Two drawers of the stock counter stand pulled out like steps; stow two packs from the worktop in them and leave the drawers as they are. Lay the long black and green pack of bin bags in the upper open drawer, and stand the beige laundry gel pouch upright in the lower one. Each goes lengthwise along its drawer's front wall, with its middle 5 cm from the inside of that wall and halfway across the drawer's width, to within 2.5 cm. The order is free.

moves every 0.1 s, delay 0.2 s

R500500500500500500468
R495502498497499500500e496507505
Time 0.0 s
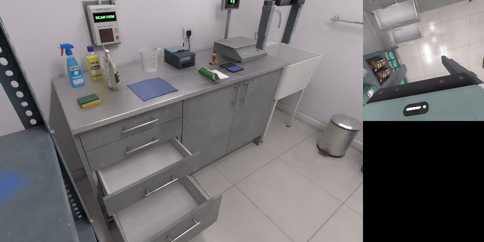C536 R569542405500600500583500556110e590461455

R488504495493497500500
R480508493489495500500
R472510491485494500500
R463511496483494501500
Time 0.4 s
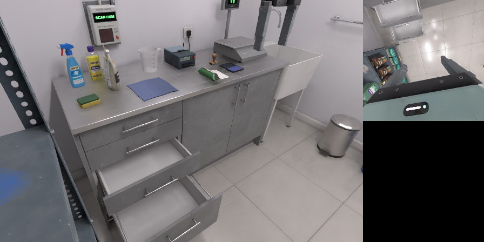C536 R566543403500600494581503558102e588463457

R456512504482496503500
R453513513484498504500
R454514522487500505500
R457516530490502505500e489532542
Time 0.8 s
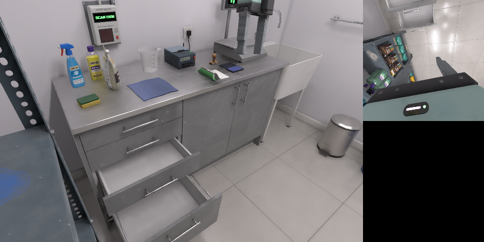C536 R550548404499596472577519561078e580473470

R460516534492503505500
R469515531495504504500
R478511525498503504500
R488509517498502503500e501510517
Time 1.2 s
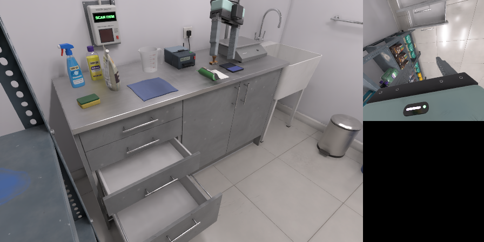C536 R533555416492591460576532556078e574484486

R489508515e505520510
R488507516499501502500e507526505
R487509518499502502500e512530502
R486513526500503502500e513529503
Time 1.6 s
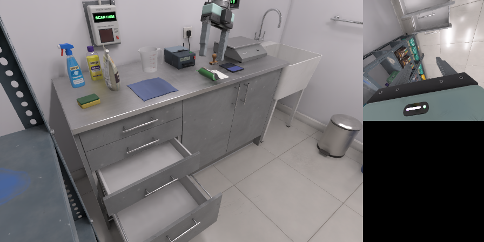C536 R527559424487590458577535554078e574489494

R485514528500503503500e513526503
R484515533501503503500e513526499
R483518539502504503500e515530493
R484523547503504503500e515530497
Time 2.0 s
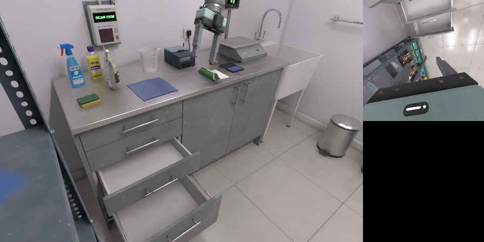C536 R521563435483589458577539551078e579501495

R487526550504504503500
R489524551505504503500
R492523550505504502500
R494523551505504502500
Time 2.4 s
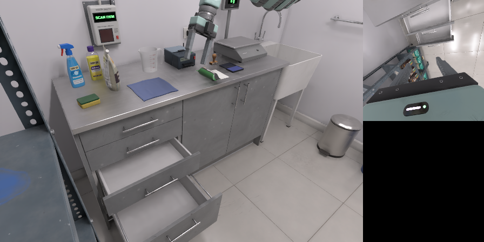C536 R515573455477590463578540547078e585513495

R498524551506503501500
R500523552507503501500
R503523552507502501500
R506523551507502500500
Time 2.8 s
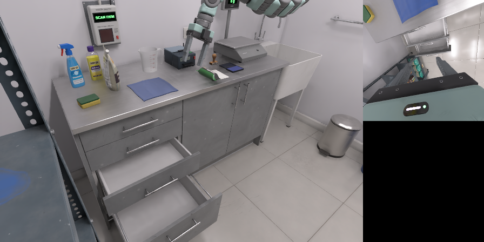C536 R514582477473592471580538546078e588520499

R507521552508502499500
R509521551508502499500
R512520551508502499500
R515521552508501498500
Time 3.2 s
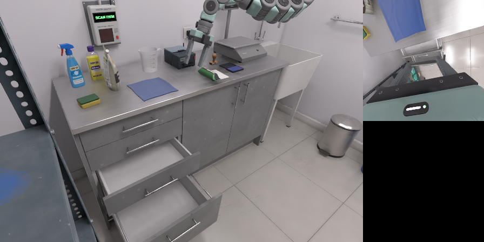C536 R517592499473594480581533548078e590527504

R517519550509500497500
R519518551509500497500
R522517549508500496500
R525517548509499495500
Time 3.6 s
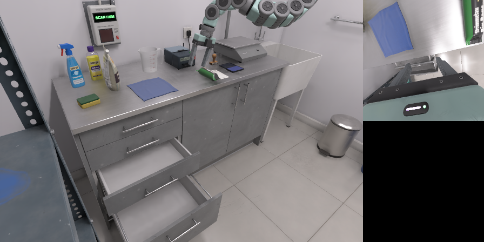C536 R524601521476597492583525550078e593534510

R526516548509498494500
R527514547509498494500
R527513548509499494500
R526512541508498494500
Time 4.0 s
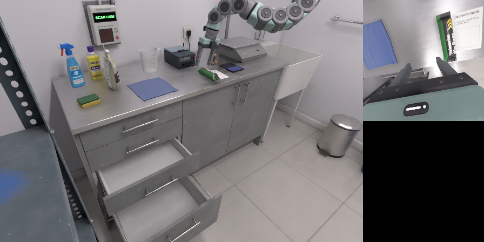C536 R535608542483598503583513554078e597541516

R521509533506498495500
R514506522504499497500
R507503511
hold
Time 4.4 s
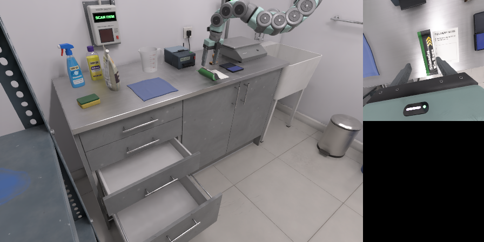C536 R545612558490599512582502557078e600546523

hold
R501509506501501499490
R503520513
R504526514
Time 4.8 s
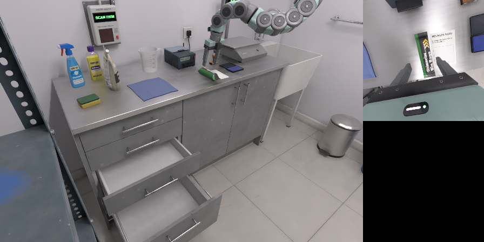C536 R546613559490599513582500557078e601547524

R502528510
R499530507
R500532504
R499525502
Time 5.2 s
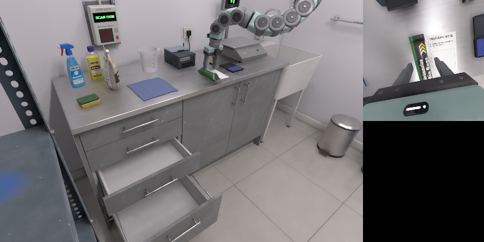C536 R547624564492599514583499556068e602551528

R500518501
R499509500
hold
hold
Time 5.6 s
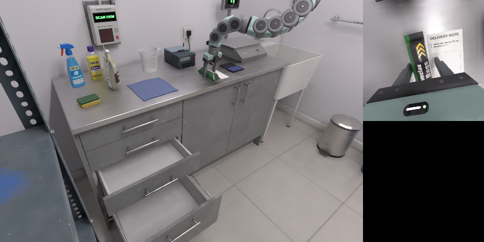C536 R547634565492599514583499556068e602554531

R500500500500500500470
hold
hold
hold
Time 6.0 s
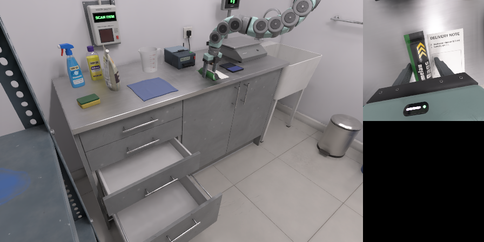C536 R547634565491599514583499556068e603555531

hold
hold
hold
hold
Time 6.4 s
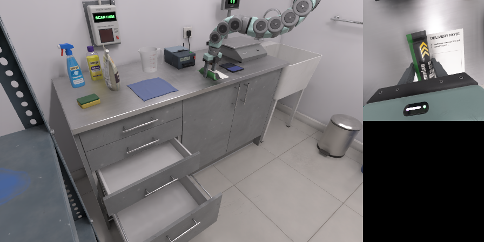C536 R547634565491599514583499556050e603555531

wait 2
R500488500500499500500
R500476500500497500500
R499472501500491500500
R499476503500486499500
R499484504500483499500
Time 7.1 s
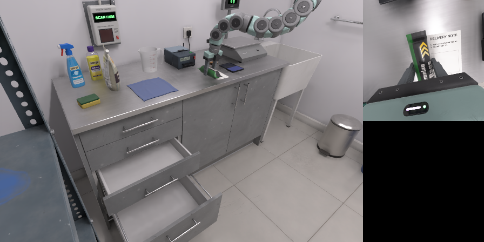C536 R547629565491599514582500558050e603553530

R499492504500483499500
R500496503500484500500
R500496503500484500500
R500496503500485500500
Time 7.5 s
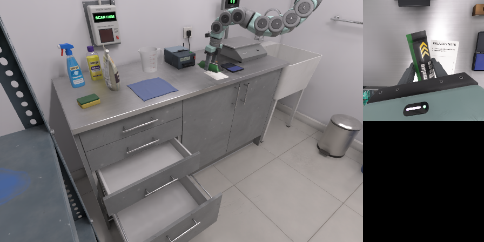C536 R547622566489599511566499575050e603552532

R500496503500486500500
R500497502500486500500
R500498502500487500500
R500498502500488500500
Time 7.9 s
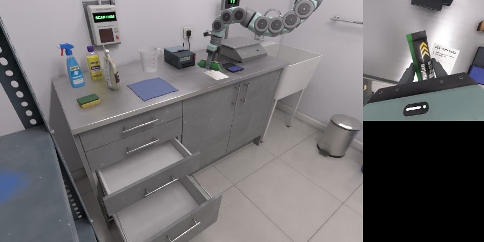C536 R547621568486599508548500588050e605552535

R500498502500488500500
R500499502500488500500
R500499503500489500500
R501499502500489500500
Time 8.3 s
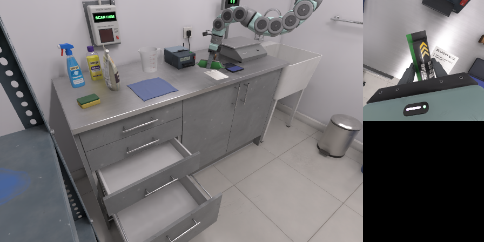C536 R547620568485599505530500595050e606553538

R501498502500489500500
R501499502500490499500
R500499502500490499500
R500499502500490500500
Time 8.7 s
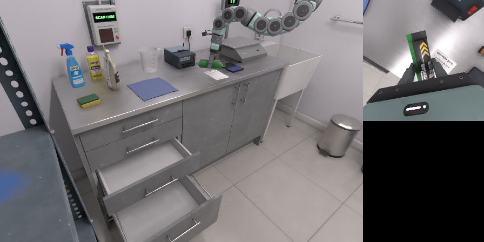C536 R547620569484599503514499599050e607553541

R500499502500490500500
R500499502500490500500
R500499501500490500500
R501499501500490500500
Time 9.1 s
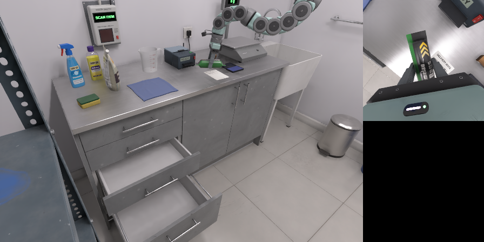C536 R548620570485599501499499600050e607553544

R500499502500490500500
R500499502500491500500
R500499502500492500500
R500499501500495500500
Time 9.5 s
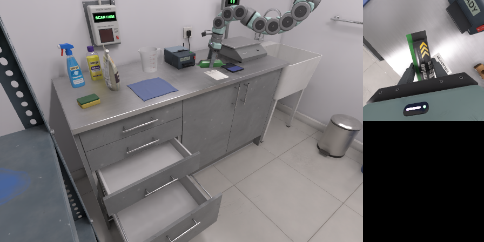C536 R548620571485599498484499599050e607554547

hold
hold
R499499500
B500505502
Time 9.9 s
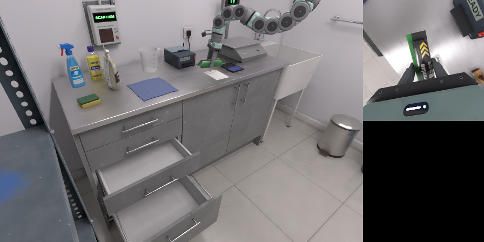C536 R548620571485599497476499597050e607554549

B500513505
B499522509
B499530513
B499538516
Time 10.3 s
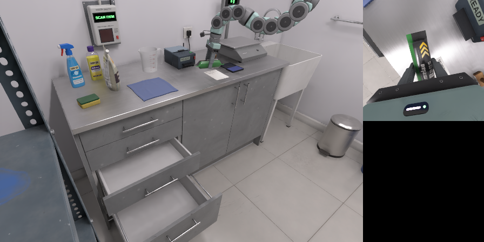C536 R544620568485599497476499597050e605553547

B498545519
B497552522
B497557525
B498562526
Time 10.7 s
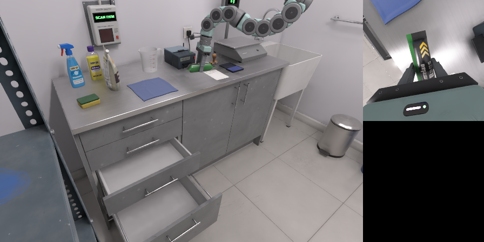C536 R527620550485599496470499596050e590553533

B497565527
B497567528
B497568529
B497568529
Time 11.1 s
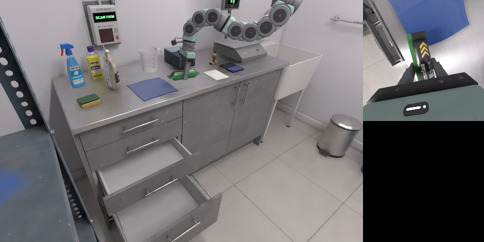C536 R502620520486599495463499593050e567553510

B496567529
B496565528
B497562526
B498557524
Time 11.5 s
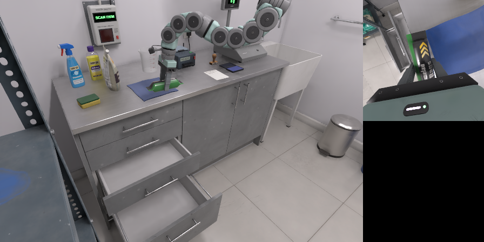C536 R478620485486599494455499589050e543553481

B498551522
B498544519
B499537516
B499529512
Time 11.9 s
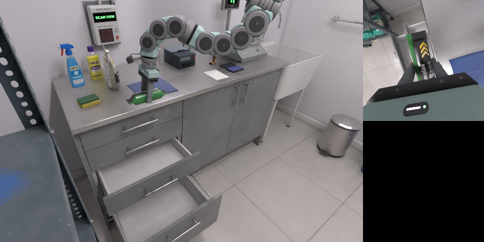C536 R460620455487599493448499586050e525553455

B499520509
B498509505
hold
hold
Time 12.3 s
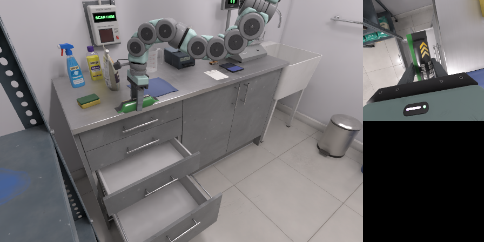C536 R453620441487599492445499584050e517553440

hold
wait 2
R500500500
R500503500e500504500
R500507500e500508500
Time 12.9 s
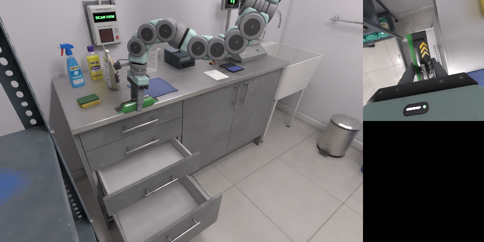C536 R453620441487599492445499584050e517553440

R500511500e500512500
R500514500e500515500
R500518500e500519500
R500521500e500521500
